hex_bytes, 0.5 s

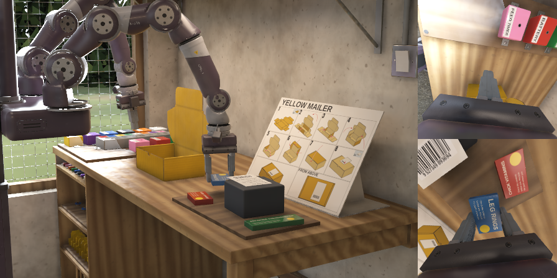R 31 404 1660, 3 100 0, -99 3 -11, 54. L -274 334 2167, 12 99 9, 87 -15 48, 0. Base. Camera 1316, 0 17 98, 100 0 0

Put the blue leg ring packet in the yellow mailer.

24FA706098477B1CAC6FD80E802809800800800FFF800800800
